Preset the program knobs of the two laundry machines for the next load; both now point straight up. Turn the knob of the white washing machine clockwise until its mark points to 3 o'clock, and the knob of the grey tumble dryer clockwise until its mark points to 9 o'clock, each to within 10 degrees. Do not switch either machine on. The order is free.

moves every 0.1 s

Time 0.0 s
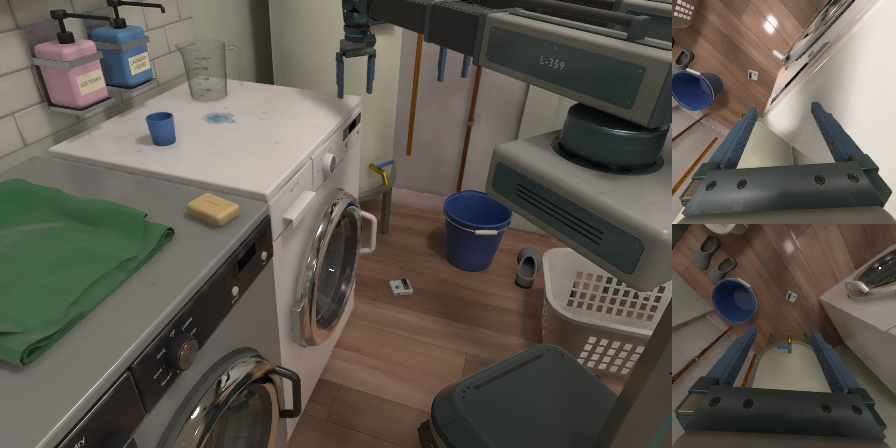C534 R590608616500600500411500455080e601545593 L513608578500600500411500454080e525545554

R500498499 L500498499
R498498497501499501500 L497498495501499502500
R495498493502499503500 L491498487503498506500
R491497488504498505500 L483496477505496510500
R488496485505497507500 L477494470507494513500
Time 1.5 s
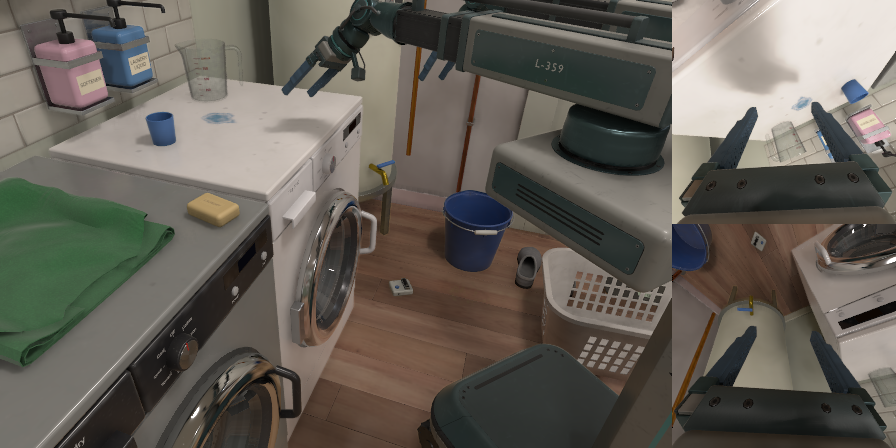C534 R568601594461589524424484437080e606545559 L475590528433571523442470424080e533545496

R484487480506496509500 L472469455509493516500
R483485480507496509500 L473468455509493516500
R483484480507496509500 L474468455509493515500
R483484480506496509500 L474467454508494515500
R484484480506495509500 L476467454508494515500
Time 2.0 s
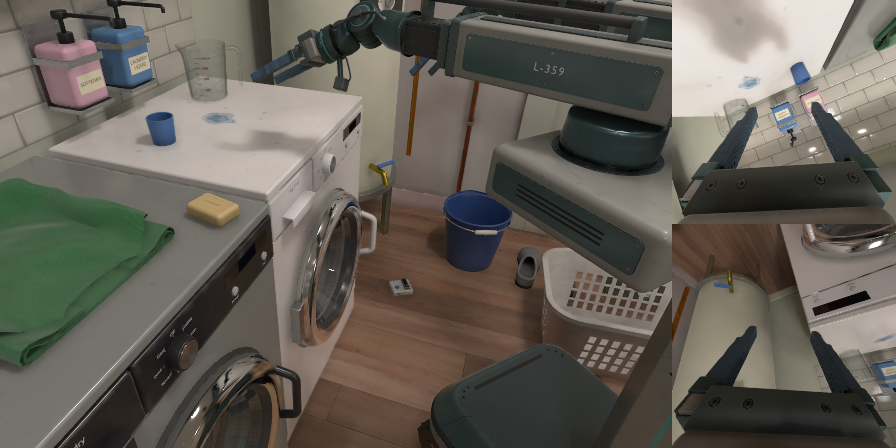C534 R559594584445578531432480430080e607545545 L460574504414545524460470413080e533545474

R484483479507495509500 L477467453509494514500
R484482478507496509500 L478468453509495513500
R483481479506496509500 L478469452508496513500
R484480479506496509500 L479470452508496512500
R483480478507496509500 L480471451508496512500
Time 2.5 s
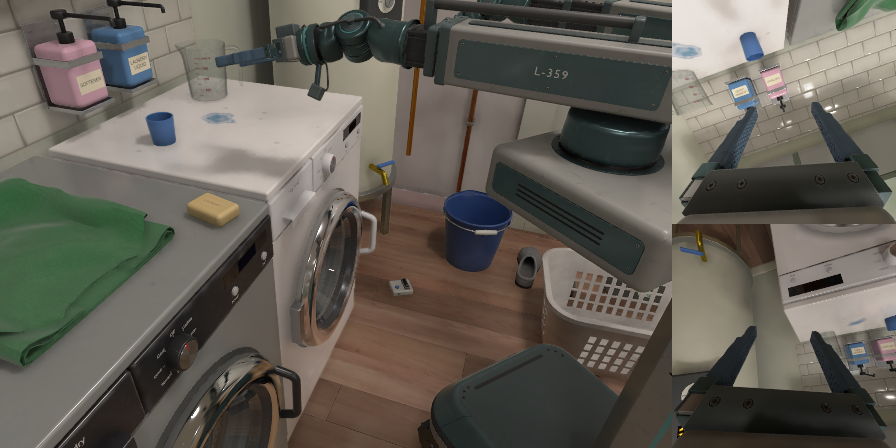C534 R549585573431564535441479422080e608545532 L447558479405521522473477406080e530545454

R484479477507496510500 L482472450508497511500
R484479477507495510500 L483474449508498510500
R484479477507495509500 L484476448508498509500
R483479477506496509500 L486478448508499508500
R484478477506496509500 L488481448508500506500
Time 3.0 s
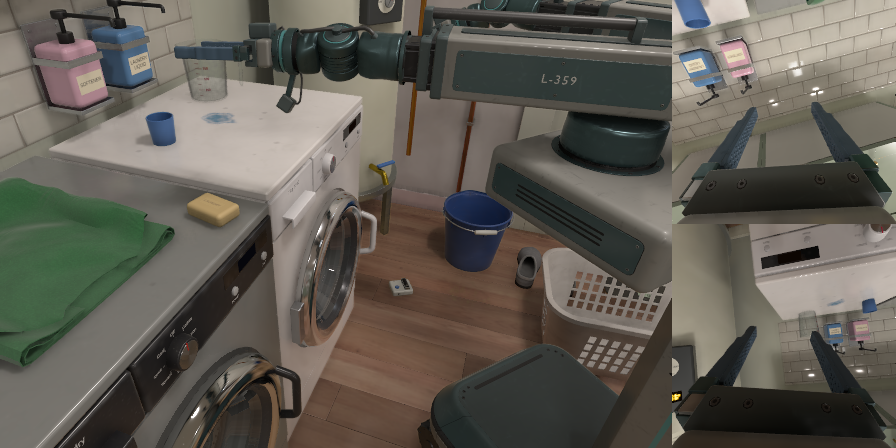C534 R540575561419547536451480415080e608545521 L438547452402502521479488403080e525545434

R484478476507496509500 L491484449507501505500
R484478476507496509500 L494487449506501504500
R484478476507496509500 L496489448506501503500
R484478476507496508500 L499491449506502502500
R484478475506496508500 L503493450506502501500
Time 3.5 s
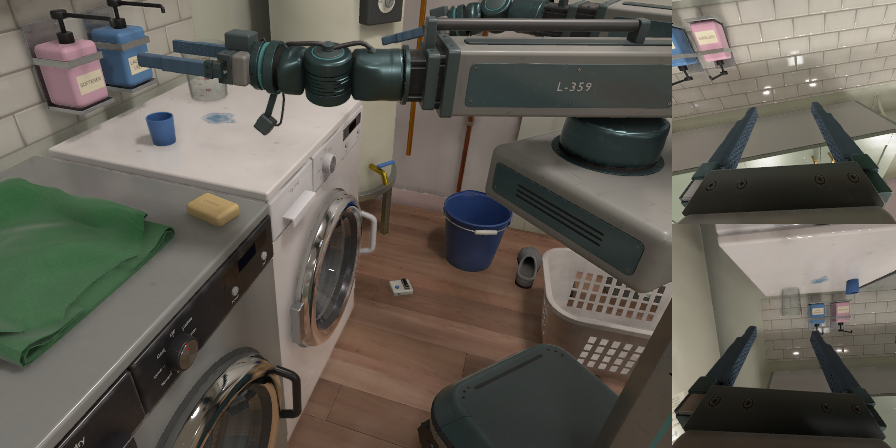C534 R530564548411530535460485410080e606545510 L435542424403494524476498403080e522545412

R484478474506496508500 L506496450506502500500
R484479474506497508500 L509497451506503499500
R484479474506497507500 L512499451506503498500
R484480474506497507500 L514500452505502498500
R484481474506497507500 L517500454505502498500
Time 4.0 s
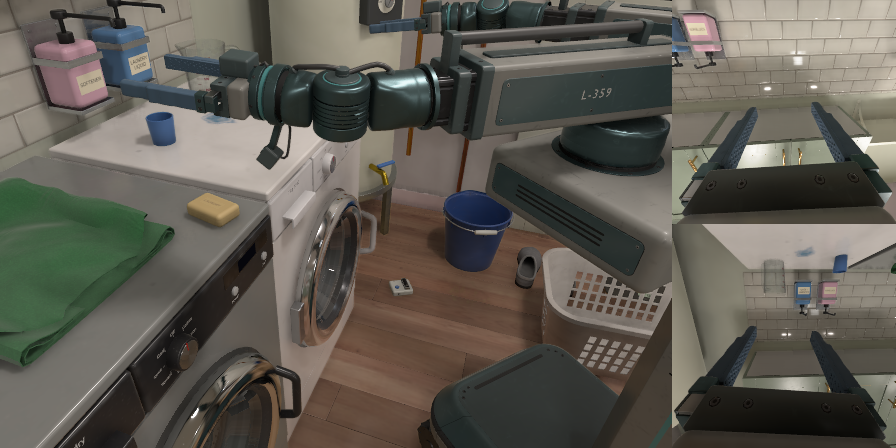C534 R521554534406514532466491406080e601545501 L441542398404494529471509405080e525545390

R484482473506498506500 L519502454505503497500
R485484472506498505500 L520503454505503496500
R485486472505498505500 L521503456505502496500
R485487473504498504500 L523503458504502496500
R485489474504499503500 L522503461504502496500
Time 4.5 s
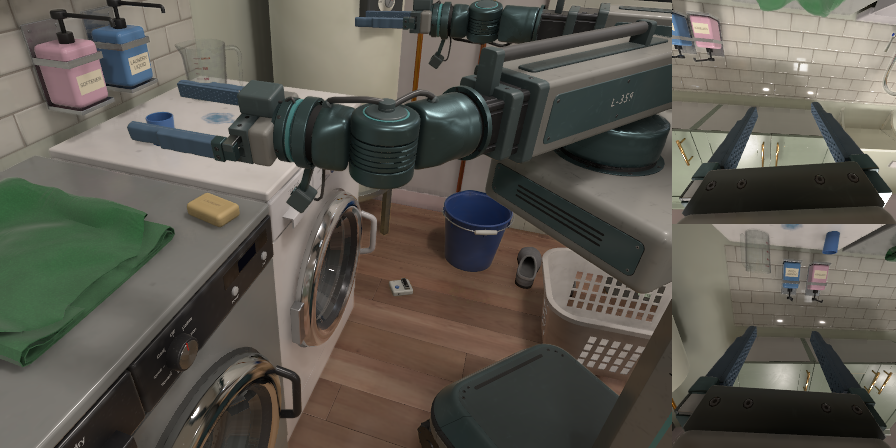C534 R512547519405503530470497405080e595545490 L452544374406498533467519408080e532545370

R488492478504499502500 L519502467504502497500
R491494483 L514501476503502498500
R495496491501499501500 L509500486501501498500
R499498496 L505500494
R501499500 L502499499
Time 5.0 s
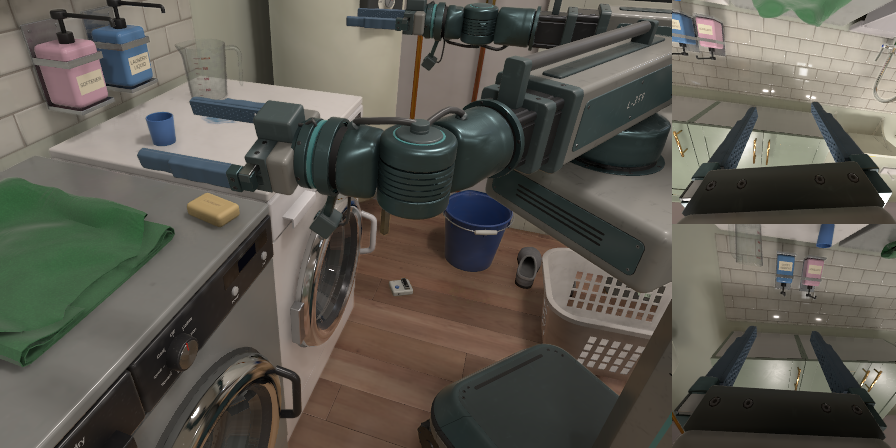C534 R508545513404500529471500404080e591545485 L457545365406500535466524409080e535545359

hold
hold
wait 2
R502498501 L502498501500500501500
hold
hold
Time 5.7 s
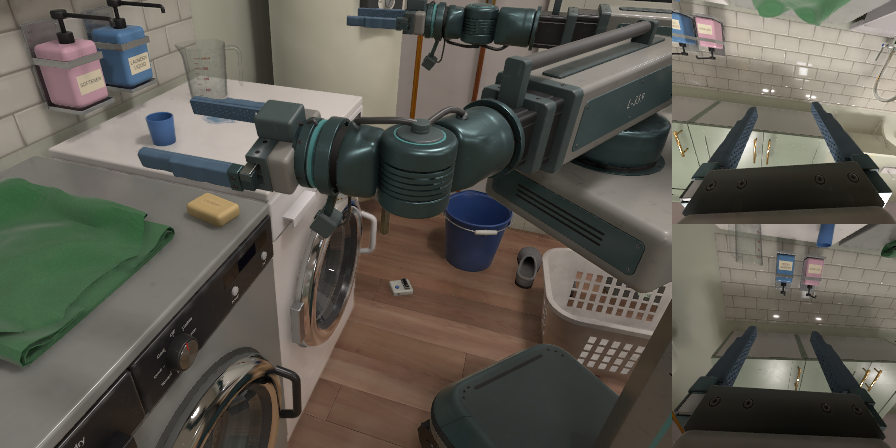C534 R508545513404500529471500404080e592545485 L457545365406500535466523409080e535545359

hold
R502500500 L501499501
R502502500e500504500 L501502501e500504501
R501506501e500508500 L501506501e500508500
R501510501e499512500 L501510500e500512500
